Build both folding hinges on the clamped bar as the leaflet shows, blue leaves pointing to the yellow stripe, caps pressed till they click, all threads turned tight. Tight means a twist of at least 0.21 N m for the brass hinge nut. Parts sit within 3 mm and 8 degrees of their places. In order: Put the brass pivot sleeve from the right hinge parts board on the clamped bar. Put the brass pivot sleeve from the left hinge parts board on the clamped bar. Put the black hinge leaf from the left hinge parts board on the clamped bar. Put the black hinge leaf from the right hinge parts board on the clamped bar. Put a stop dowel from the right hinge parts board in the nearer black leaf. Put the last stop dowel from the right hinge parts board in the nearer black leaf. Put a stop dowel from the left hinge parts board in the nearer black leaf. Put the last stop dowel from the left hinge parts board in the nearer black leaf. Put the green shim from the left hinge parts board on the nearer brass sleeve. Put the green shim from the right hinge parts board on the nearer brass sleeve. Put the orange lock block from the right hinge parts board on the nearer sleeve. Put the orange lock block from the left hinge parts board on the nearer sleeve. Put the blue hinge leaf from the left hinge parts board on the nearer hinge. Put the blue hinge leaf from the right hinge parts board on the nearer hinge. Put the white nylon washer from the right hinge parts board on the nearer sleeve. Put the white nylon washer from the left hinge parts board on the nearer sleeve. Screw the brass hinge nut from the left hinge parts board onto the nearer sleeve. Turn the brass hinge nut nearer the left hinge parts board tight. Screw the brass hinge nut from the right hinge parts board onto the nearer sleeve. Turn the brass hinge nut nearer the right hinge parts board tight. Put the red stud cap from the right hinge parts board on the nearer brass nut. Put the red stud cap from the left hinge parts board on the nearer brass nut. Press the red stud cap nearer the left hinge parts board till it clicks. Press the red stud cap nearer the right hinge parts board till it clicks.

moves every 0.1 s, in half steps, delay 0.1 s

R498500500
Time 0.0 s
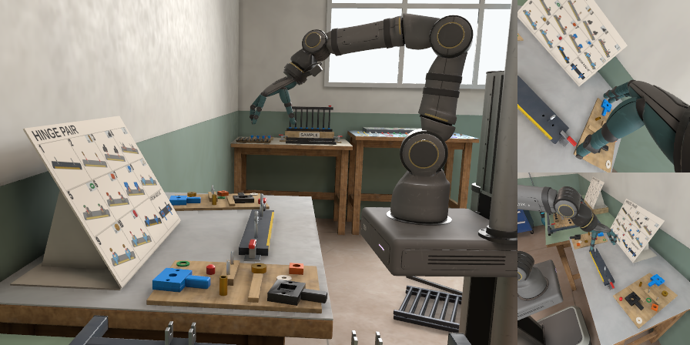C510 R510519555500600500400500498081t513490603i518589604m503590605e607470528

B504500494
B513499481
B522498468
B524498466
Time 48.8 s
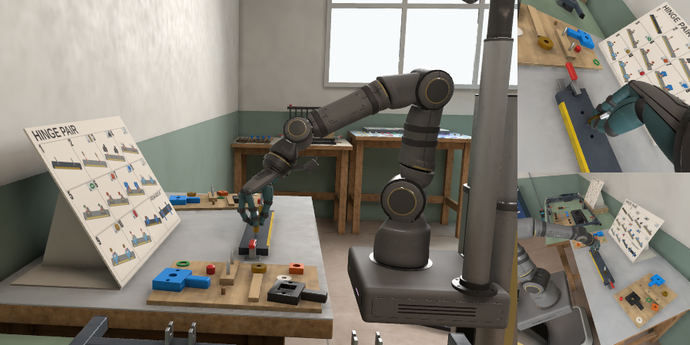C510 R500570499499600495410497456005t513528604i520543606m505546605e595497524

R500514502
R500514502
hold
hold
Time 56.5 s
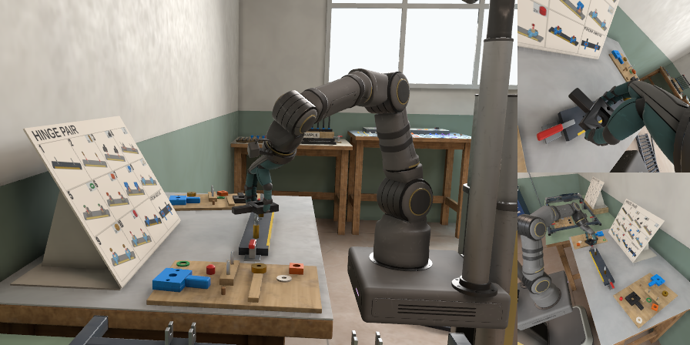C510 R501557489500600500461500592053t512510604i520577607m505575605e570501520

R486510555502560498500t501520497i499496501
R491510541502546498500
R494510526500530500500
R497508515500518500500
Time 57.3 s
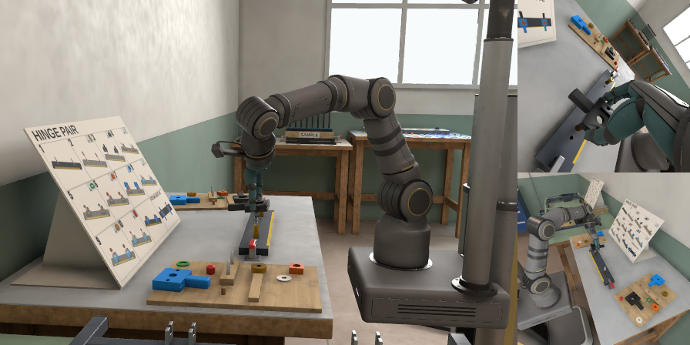C510 R498560500501600500507500600053t512510604i519577607m505575605e562504519

R500500502500500502500
R502500498502496508500
R501500496504492516500
R501504496
R500508500
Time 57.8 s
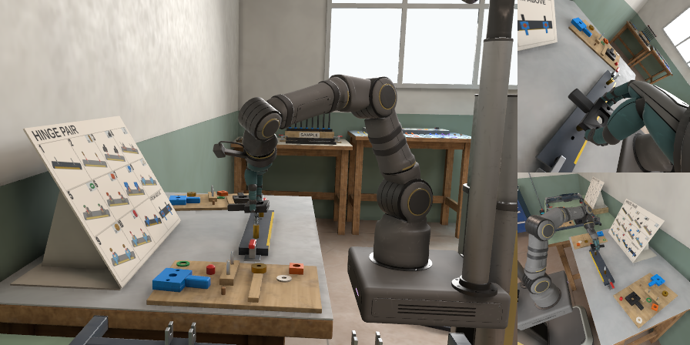C510 R498560500497600501505499600053t512510604i519577607m505575605e563503519

R500512502501498504500
R500514502
R500514502
R500514500
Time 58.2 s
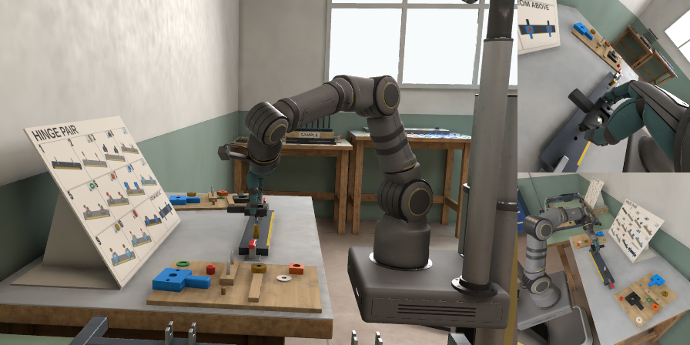C510 R498562500493600502503498600053t512510604i519577607m505575605e565503519

R498514500
R500514502
R500514502
R500514502
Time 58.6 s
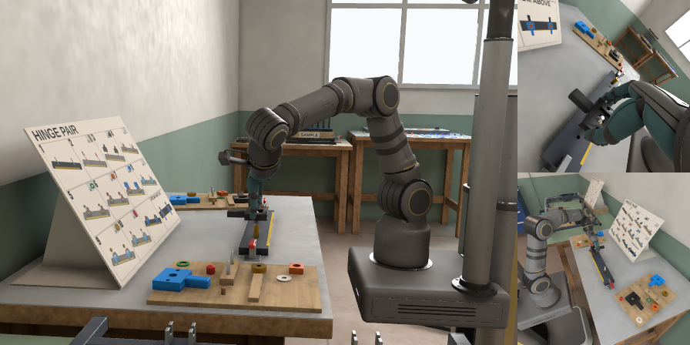C510 R498565499493600502503498600053t512510604i519577607m505575605e564503519

R498514502
R498514502
R498514502
R500514502t502521497
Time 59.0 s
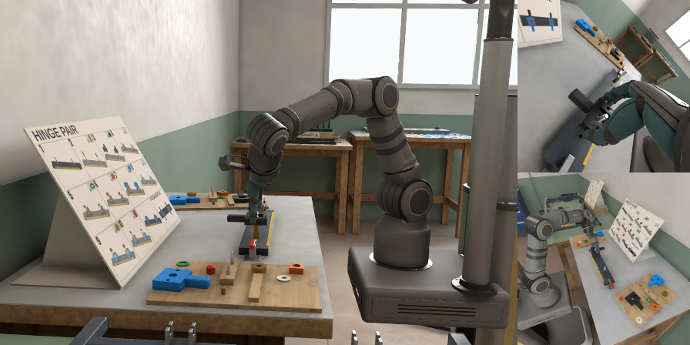C510 R498567500493600502503498600053t512510604i519577607m505575605e564503519

R500514502
R500514502
R500516500
R498498500
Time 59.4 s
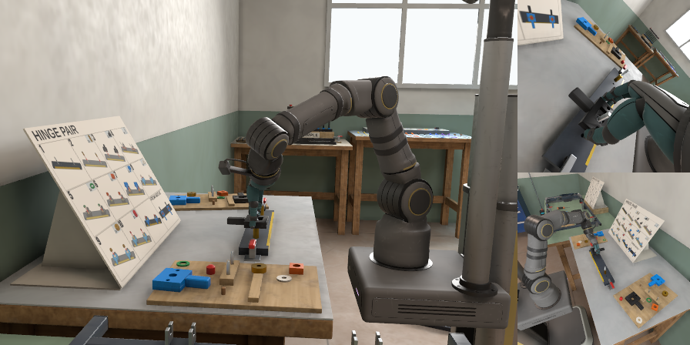C510 R498569500492600502503498600053t514510604i519577607m505574605e564503519

hold
hold
hold
hold
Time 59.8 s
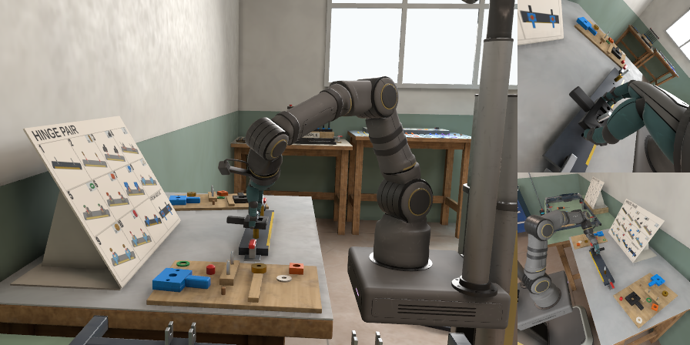C510 R498569499493600502503498600053t514510605i519577607m505574605e564503519

hold
R500498502500498498500t499521496i501496500
R500496502501494494500
R500496502500492492500
hold
R500502502
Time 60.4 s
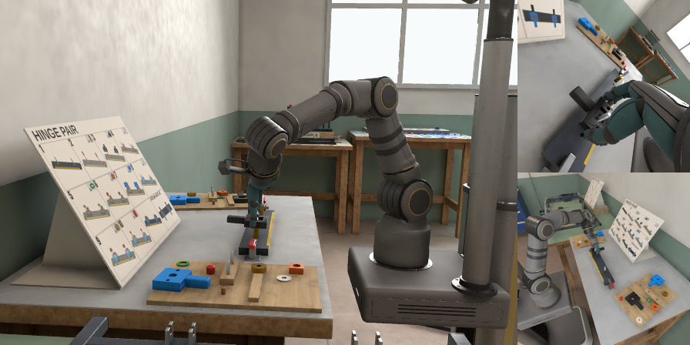C510 R498568499495600502500498600053t513510604i520576607m505574605e563503519

R500506502
R500512502
R498514500
R498516500
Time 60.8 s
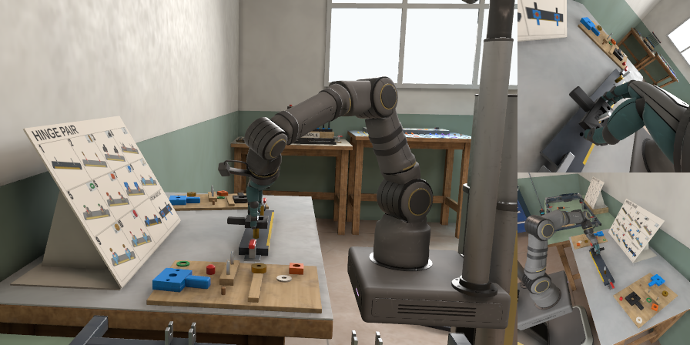C510 R498569500496600502499498600053t513510604i520576607m505574605e563503519

R498498502
hold
hold
hold
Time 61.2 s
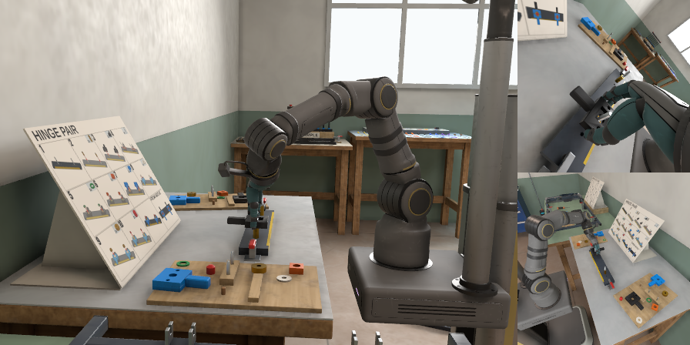C510 R498569500496600502499498600053t513510604i520577607m505574605e563503519

hold
hold
R500498500
R500496500502498500500
hold
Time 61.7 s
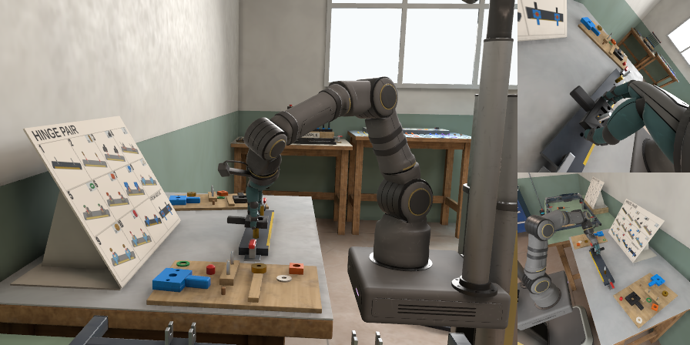C510 R498569500496600502499498600053t513510604i520577607m505574605e563503519

R500498500
R500502500
R498506500
R498510502
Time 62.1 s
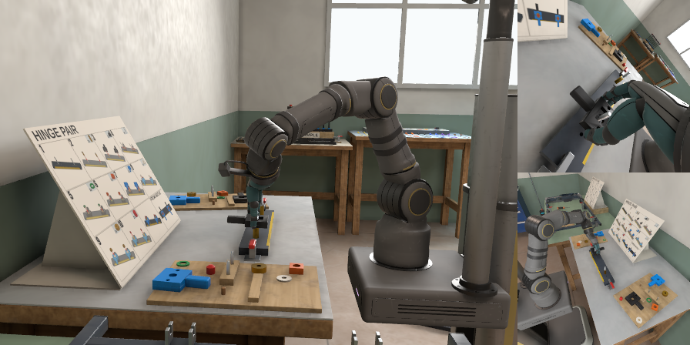C510 R498569499497600503498497600053t513510604i520577607m505574605e563503519

R498512502
R500516502
R498500502
hold
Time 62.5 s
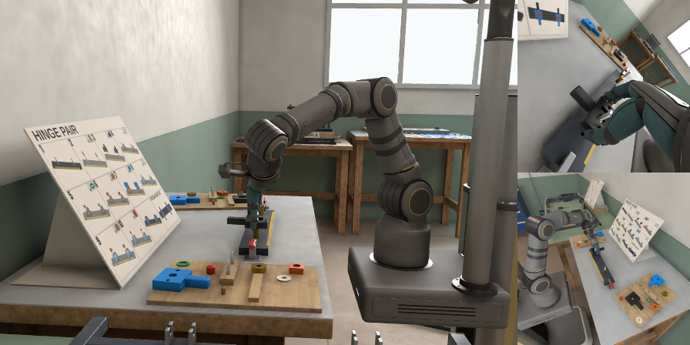C510 R498570499496600503498497600053t513510604i520576607m505574605e563504518

R498496502
hold
hold
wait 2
R498496500499500494500
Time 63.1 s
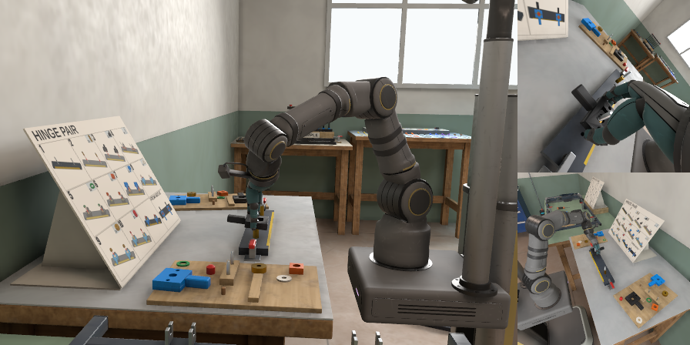C510 R498570499497600503498497600053t513510604i520576607m505574605e563504518

R498496502497500486500
R497496503494500485500
R497500503
R498504502
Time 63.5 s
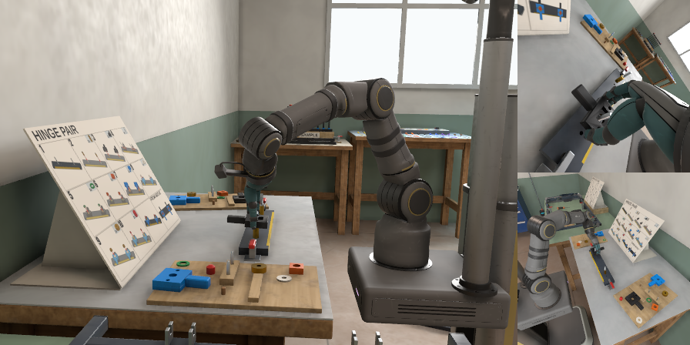C510 R498569499503600501498499600053t513510604i520576607m505574605e562504518

R500510502
R500512502
R500514502
R498498502
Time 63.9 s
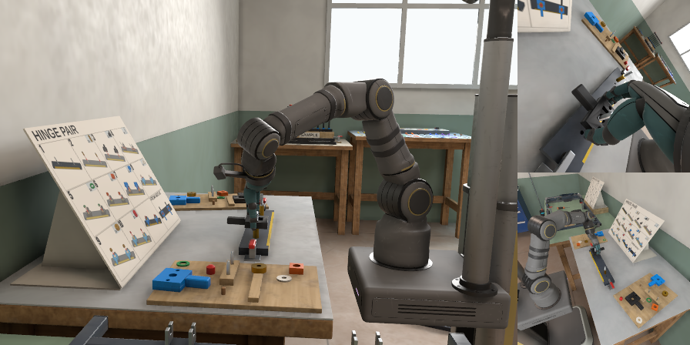C510 R498570499503600501498499600053t513510604i520576607m505574605e561504518

hold
hold
hold
hold
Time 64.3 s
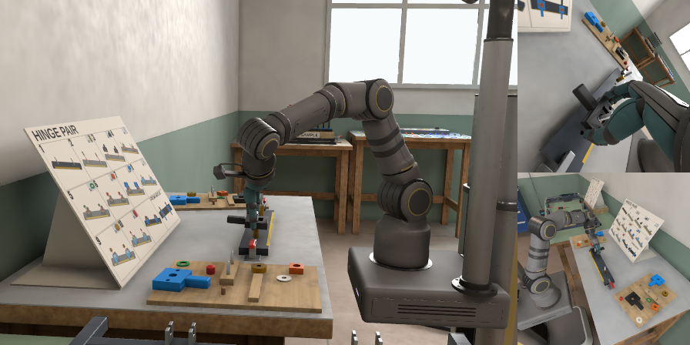C510 R498570499504600501498499600053t513510604i520577607m505574605e561505518

R500500500
hold
R500498500499500496500
R498496502498500492500
R498496502498500490500
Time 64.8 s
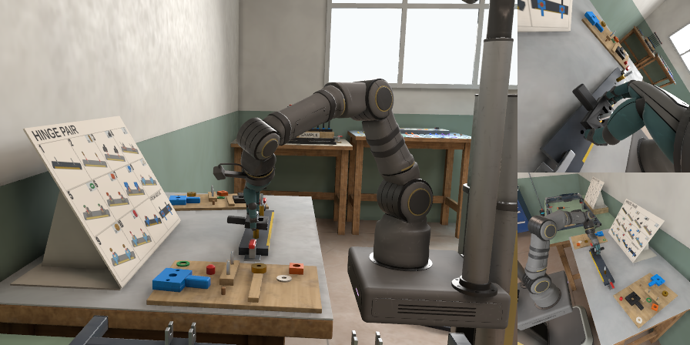C510 R498570499505600500498500600053t513510604i520577607m505574605e561505518

R498500502
R498504502
R498508502
R500512502
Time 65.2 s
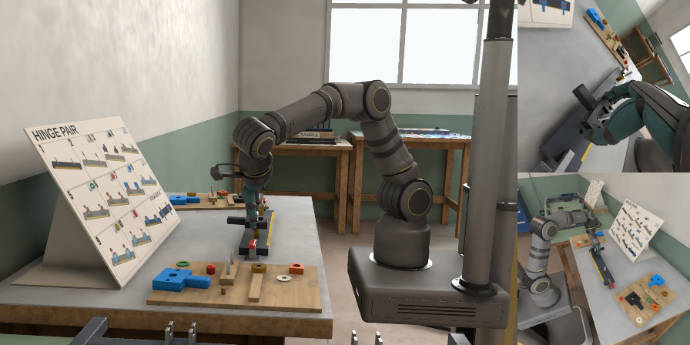C510 R498570499508600500498501600053t513510604i520577607m505574605e560505518

R500516502
R498500502
R498496500
hold
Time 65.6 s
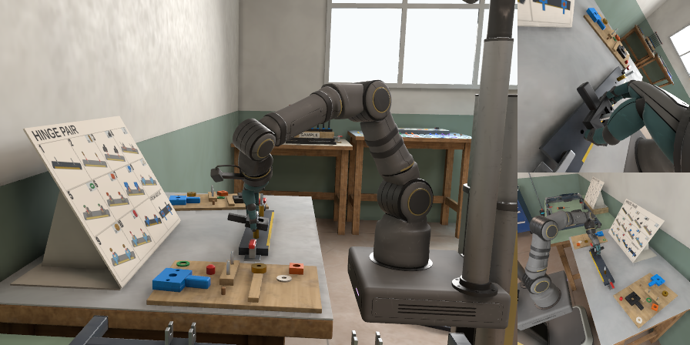C510 R498570499508600500498501600053t513510604i520576607m505574605e559505518

hold
R500498502
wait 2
R498500502501502494500
R498498500501502487500
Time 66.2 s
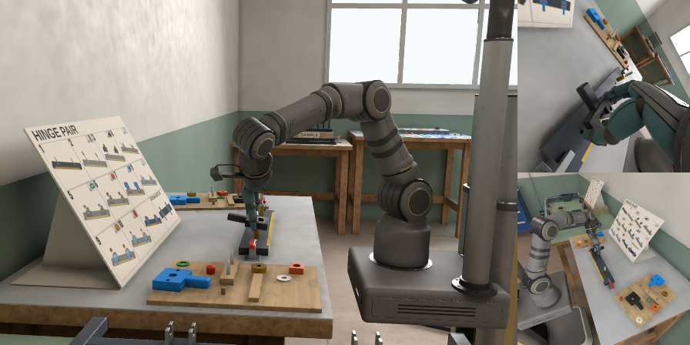C510 R498570499508600500498501600053t513510604i520576607m505574605e560505518

R496498501501502479500
R494498499501502477500
R496500501499502480500
R496502501
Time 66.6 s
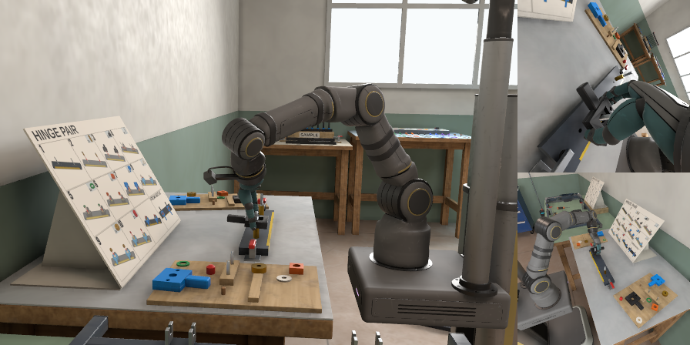C510 R498570499519598500499500600053t513510604i520576607m505574605e556508517

R498504502
R500508502
R500512502t501521497i499496500
R500514502
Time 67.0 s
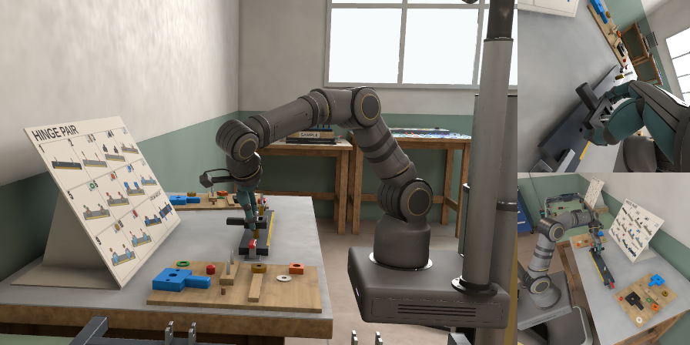C510 R498570499523597500500500600053t513510604i520576607m505574605e554509516

R500518502
R500496500
hold
hold
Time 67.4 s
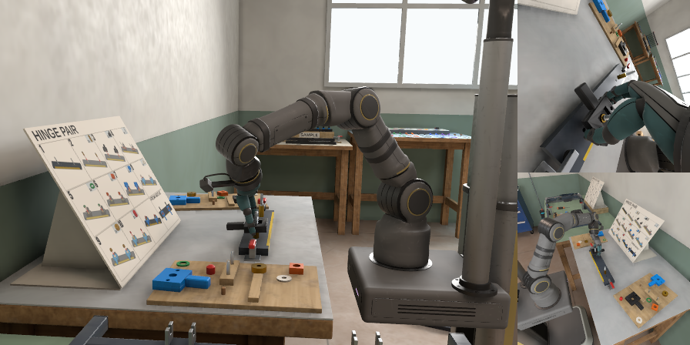C510 R498572499523597500500500600053t513510604i519576607m505574605e553509516

hold
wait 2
R500498502500500502500
R503496503500500510500
R503494503499500515500
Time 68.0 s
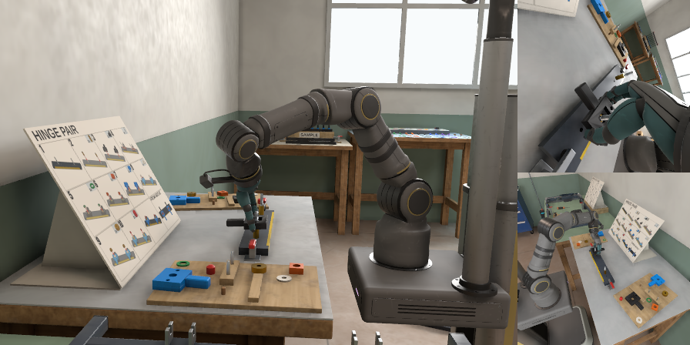C510 R498571499522597500500500600053t513510604i519576606m505574605e554509516

R503496503
R500500502
R500506502
R500510502
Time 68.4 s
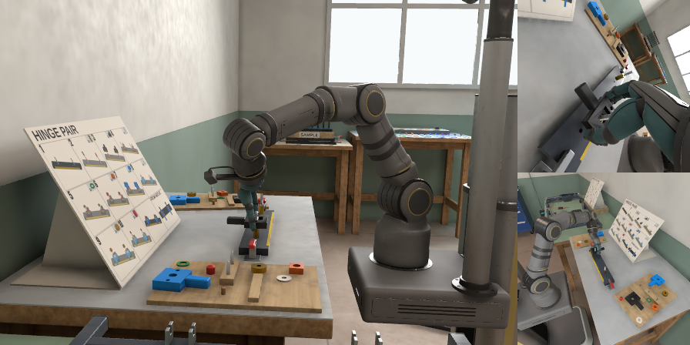C510 R498570499516599499500501600053t513510604i519576606m505574605e556507517

R500514502
R498514502
R498514502
R498514502
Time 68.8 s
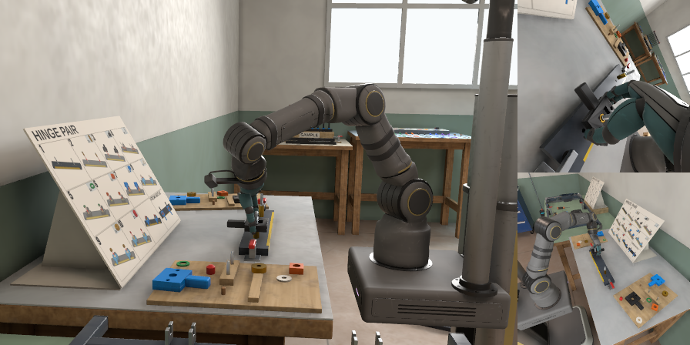C510 R498572499516599500500501600053t513510604i519576606m505574605e556508517

R500514502
R500514502
R500514502
R500514500
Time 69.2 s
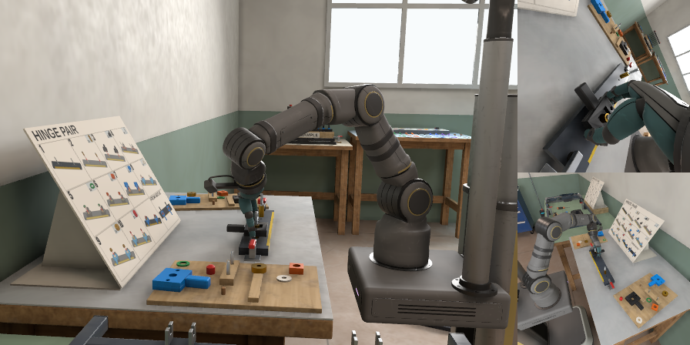C510 R498575499516599500500501600053t513510604i519576606m505574605e556508517

R500514500
R500512500
R498498502
hold
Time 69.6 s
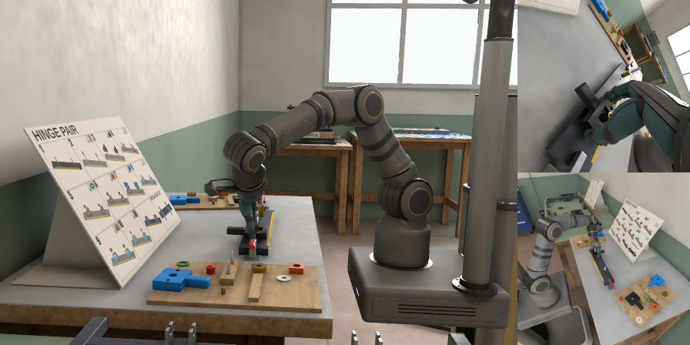C510 R498576499516599500500500600053t514510604i519577606m505574605e555508516

Rt499520497i500496501
hold
hold
hold
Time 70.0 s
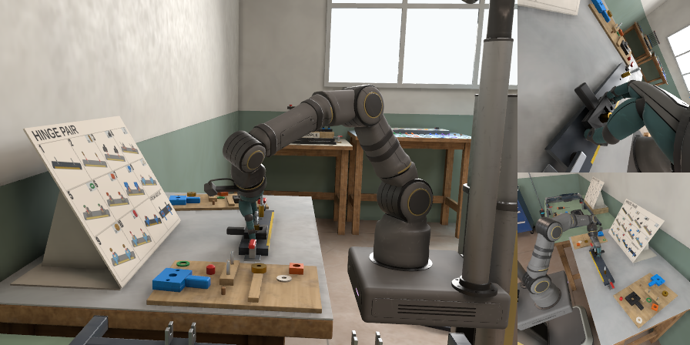C510 R498576499516599500500500600053t513510604i519577607m505574605e555508516

R500502502t500513499i500498501m500490499
Rt500502500i500499500m500498500
Rt500499500i500501500m500501500
R500500502t500499500i500502500m500502500
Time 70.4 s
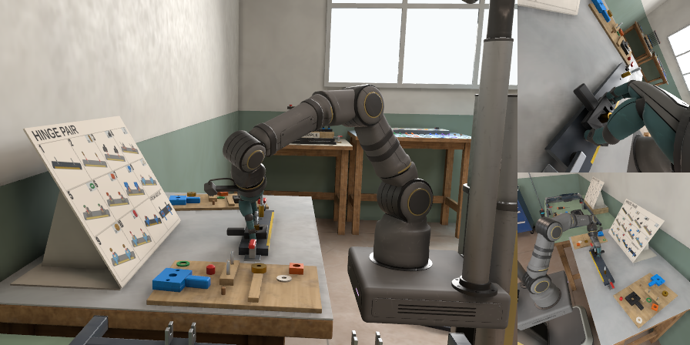C510 R498576499516599500500500600054t513509605i519577607m505574605e555508516

R500490500t500499500i500503500m500502500
R500478502t500498500i500503500m500503500
R500456502t500491500i500506499m500506500
R500440502t500490500i500507498
